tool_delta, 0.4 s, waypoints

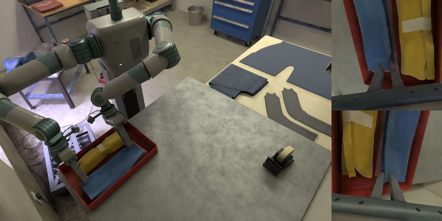R -389 832 399, 33 89 -32, 63 -46 -62, 17. L -222 833 570, 34 88 -32, -63 47 62, 20. Base. Camera 887, -4 73 68, 100 5 0

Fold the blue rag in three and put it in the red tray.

R500498491507500500503 L501501491494501500500 B500500500
